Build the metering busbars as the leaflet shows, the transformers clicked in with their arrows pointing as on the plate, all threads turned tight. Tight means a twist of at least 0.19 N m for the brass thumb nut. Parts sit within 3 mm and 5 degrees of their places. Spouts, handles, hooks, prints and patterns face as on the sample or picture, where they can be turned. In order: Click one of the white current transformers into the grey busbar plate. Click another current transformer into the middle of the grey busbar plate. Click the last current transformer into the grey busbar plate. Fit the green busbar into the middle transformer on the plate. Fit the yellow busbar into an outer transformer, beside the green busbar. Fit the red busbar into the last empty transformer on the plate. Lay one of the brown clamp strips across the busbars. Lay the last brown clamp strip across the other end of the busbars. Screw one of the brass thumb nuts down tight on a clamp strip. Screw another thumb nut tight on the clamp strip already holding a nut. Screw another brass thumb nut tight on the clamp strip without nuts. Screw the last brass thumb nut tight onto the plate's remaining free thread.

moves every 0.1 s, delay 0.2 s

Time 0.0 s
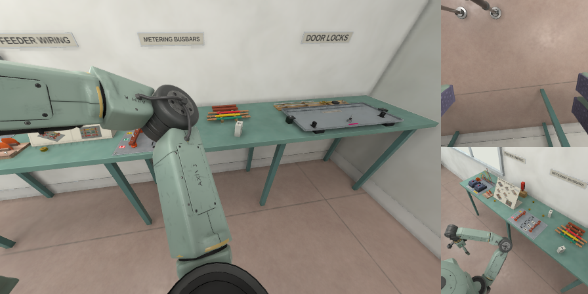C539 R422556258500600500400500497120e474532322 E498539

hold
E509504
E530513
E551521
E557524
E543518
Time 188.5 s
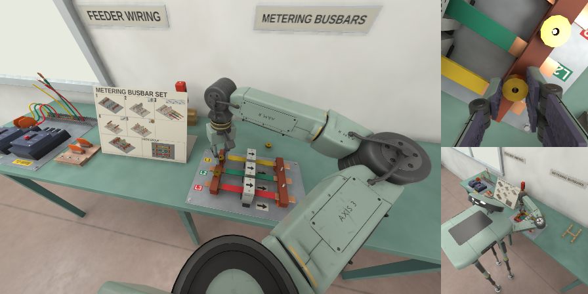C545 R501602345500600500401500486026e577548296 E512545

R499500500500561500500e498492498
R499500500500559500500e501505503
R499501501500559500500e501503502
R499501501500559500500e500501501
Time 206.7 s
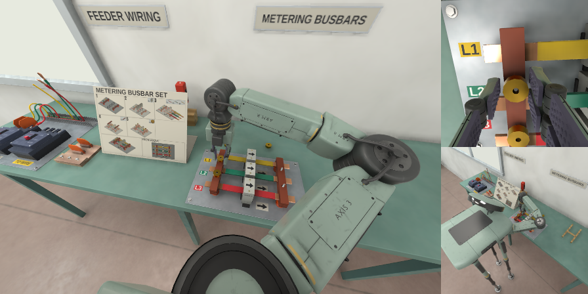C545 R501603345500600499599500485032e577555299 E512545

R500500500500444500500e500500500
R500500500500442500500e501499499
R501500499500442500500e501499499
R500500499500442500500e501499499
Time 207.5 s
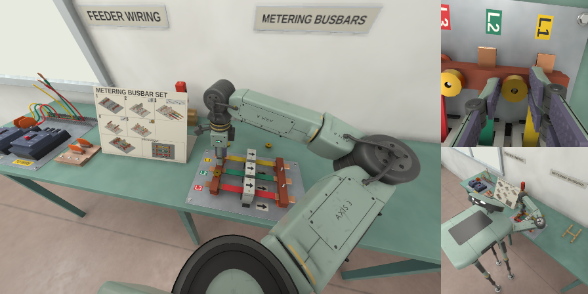C545 R501603345501600500500500600032e577556299 E512545

R500500500500443500500e499499500
R500500500500442500500e500501500
R500500500500447500488e500496498
R501500500500468500500
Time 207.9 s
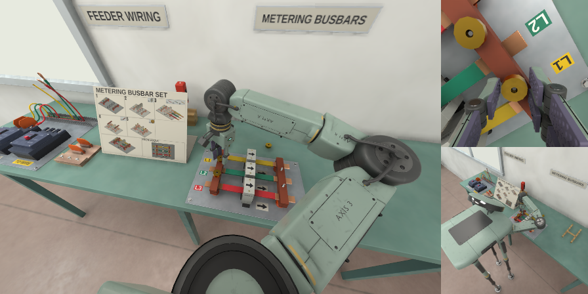C545 R501603345500600501418500557032e577556298 E512545

hold
hold
hold
R500500500500500500493
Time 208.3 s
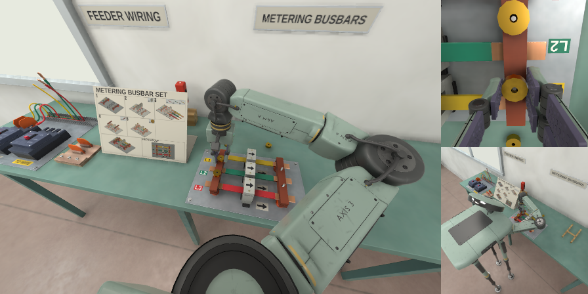C545 R501603345500600501402500521026e577555298 E512545

R500500500500505500504
R500500500500524500500
R500500500500543500500
R500500500500551500500
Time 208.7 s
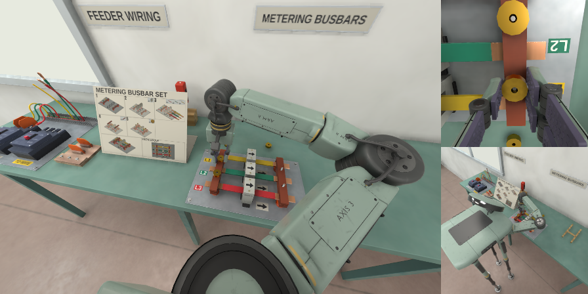C545 R501603345500600501403500524025e577555298 E512545

R500500500500553500500
R499500500500552500500
R499500500500554500500e498491498
R499500500500553500500
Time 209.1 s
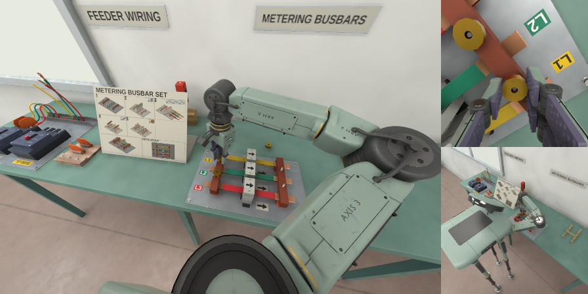C545 R501603345500600500450500587025e576545295 E512545

R499500500500553500500e500500501
R499500500500552500500e500501501
R499500500500553500500e501504502
R499500500500554500500e500501501
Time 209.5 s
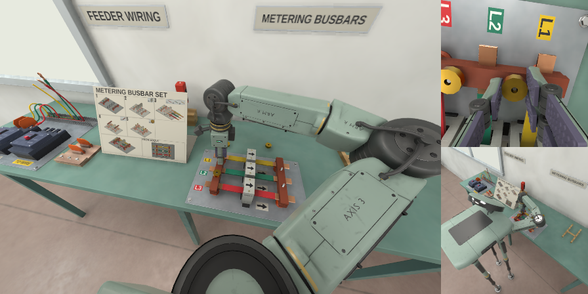C545 R501603345501600500526500597025e576544295 E512545

R499500501500553500500e500498500
R499500501500552500500e500500500
R499500501500550500500
R499500501500546500500e500501501
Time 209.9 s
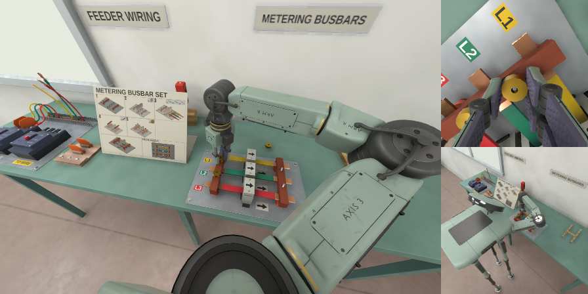C545 R501603345500600500582500557025e576544295 E512545

R499500501500538500500e502506502
R499500501500535500500
R499500501500535500500e500501501
R499500501501534500500e502507502
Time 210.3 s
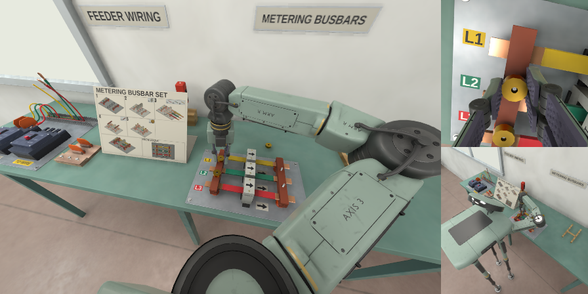C545 R501603345500600499600500493025e576544295 E512545

R500500501501535500500
R500500501500535500500e499494498
R500500501500535500500e501504501
R500500501500535500500
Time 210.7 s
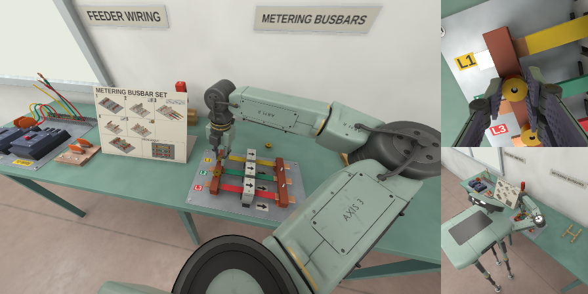C545 R501603345500600499579500439025e576544294 E512545

R500500501500536500500e499499500
R500500501500539500500e501505502
R500500501500539500500
R500500501500530500500e499494499
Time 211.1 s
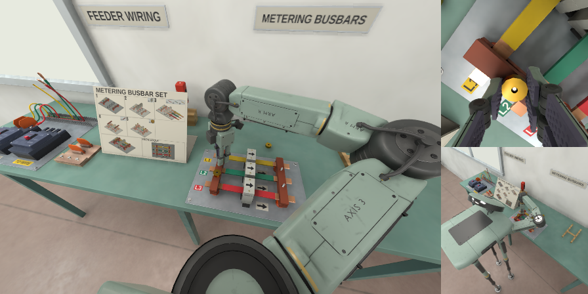C545 R501603345499600500544500410025e576544294 E512545

R500500500500490500500
R500500500500479500500
hold
hold
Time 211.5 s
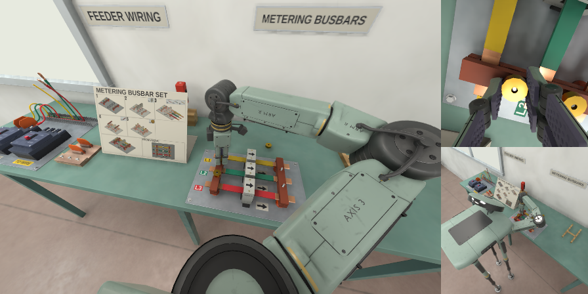C545 R501603345499600500524500403025e576546295 E512545

hold
R500500500500499500512
hold
hold
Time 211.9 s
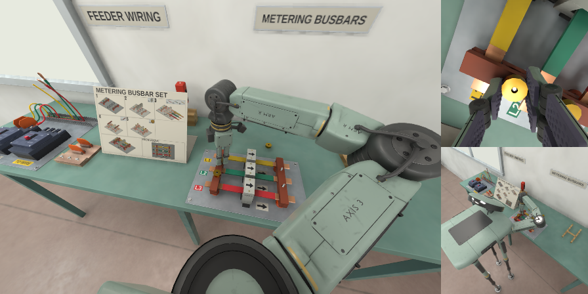C545 R501603345499600500526500403026e576546295 E512545

hold
hold
hold
hold
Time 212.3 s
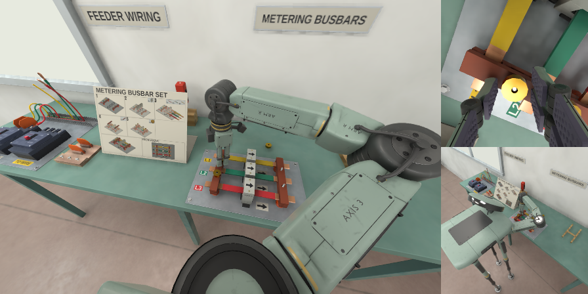C545 R501603345499600500527500404038e576546295 E512545

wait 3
R500497500
hold
R500498500
hold
hold
R500501500
R500502500500500500481
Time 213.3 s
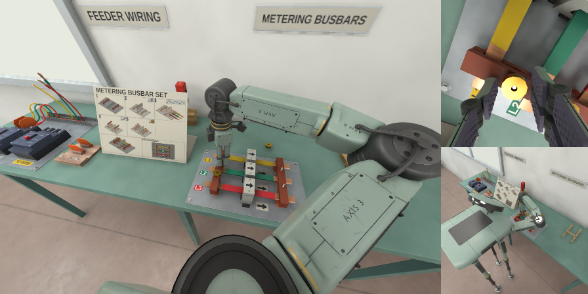C545 R501602345499600499527500404038e576546295 E512545

hold
hold
hold
hold
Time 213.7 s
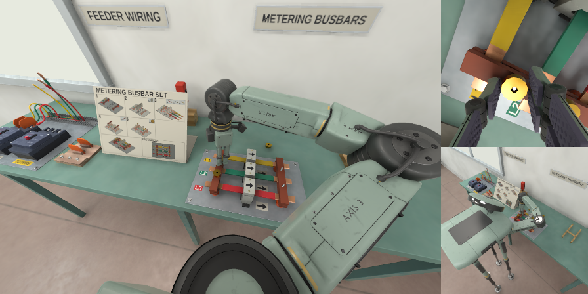C545 R501603345499600500527500404026e576546295 E512545

hold
R500500500500500500492
hold
R500500500500502500500
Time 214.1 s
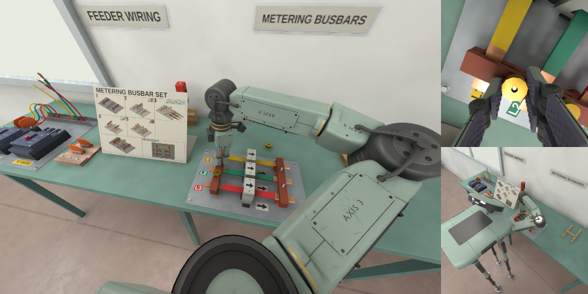C545 R501603345499600500527500404026e576546295 E512545

R500500500500512500500
R500500500500521500500
R500500500500517500500
hold
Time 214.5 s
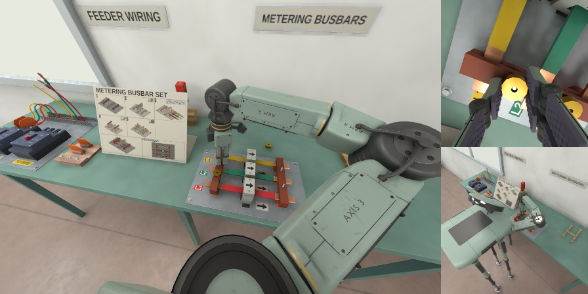C545 R501603345499600500512500401025e576544294 E512545

hold
R500500500500502500500
hold
R500500500500502500512
hold
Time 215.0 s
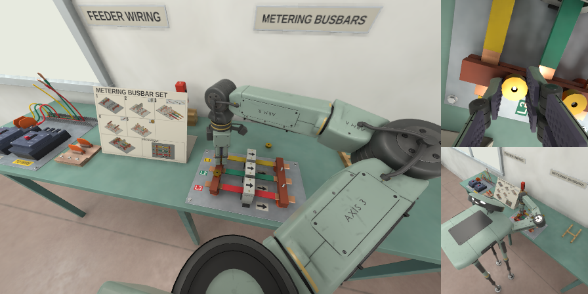C545 R501603345499600500508500400025e576543294 E512545

hold
hold
hold
hold
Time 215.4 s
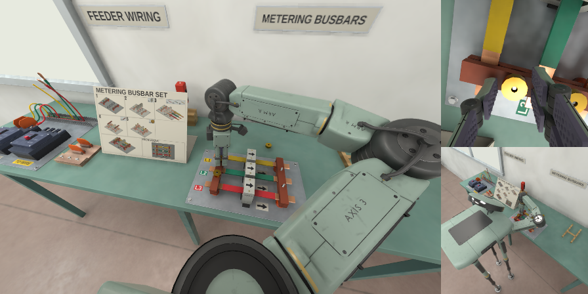C545 R501603345499600500506500400038e576543294 E512545

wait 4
R500502500
hold
hold
hold
R500493501500497500500
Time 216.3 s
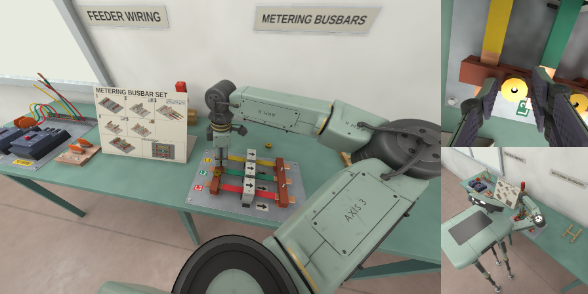C545 R501603345499600500506500400038e576543294 E512545

R501484503500493500500
R503474510500483500500
R507468521500472500508
R512476538500462500500
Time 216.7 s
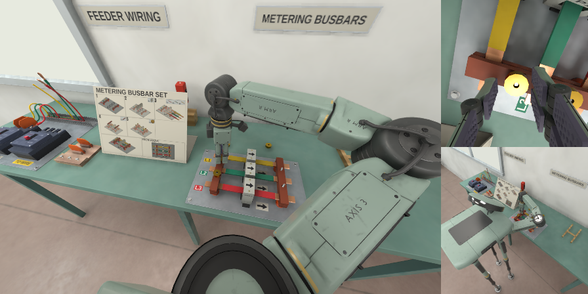C545 R502597347499600500519500402038e575542294 E512545

R516490552500455500500
R517510555501455499500
R516524552501459499500
R511535536501471499500
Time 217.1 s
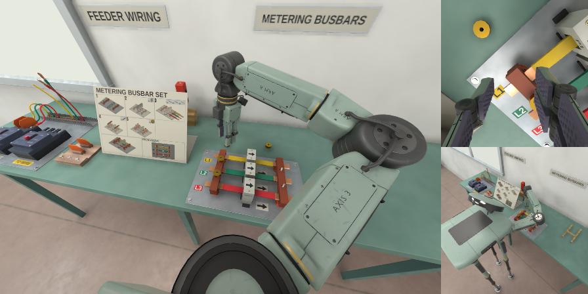C545 R508592366499600499572500431046e571548304 E512545

R507541521501483500500
R503533509502492500500
R501521503
R500510501
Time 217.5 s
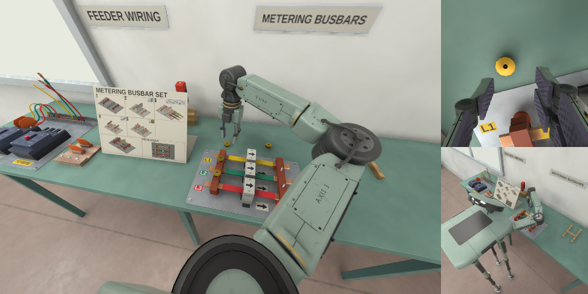C545 R511606377499600499589500455046e569558309 E512545

hold
hold
hold
R498501502500495500500e498505504
R495504505500489500500
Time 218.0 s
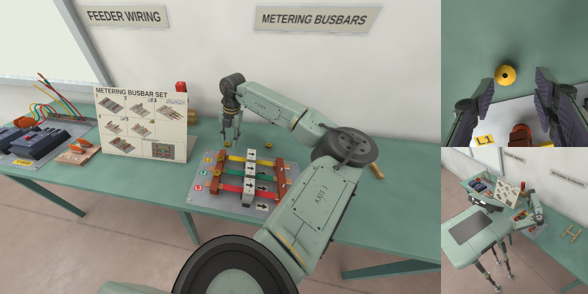C545 R511609377500600500589500455046e570559309 E512545

R494512506500488500500
R495518505500490499500
R497517503500494500500
R499511501
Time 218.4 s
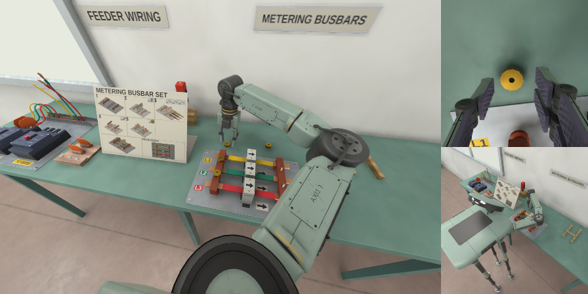C545 R510612379500600500595500468046e568561311 E512545

R501505500500500500500
hold
R500500500
R500500499500500500473
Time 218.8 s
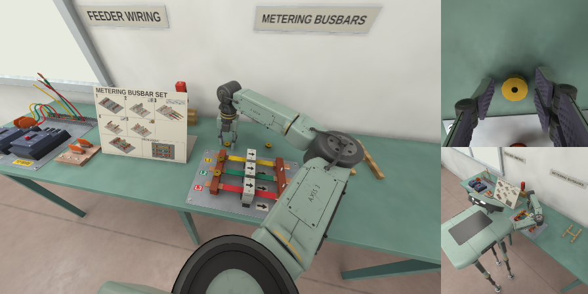C545 R509616380500600500596500472046e568564312 E512545

hold
R500500500
hold
hold
hold
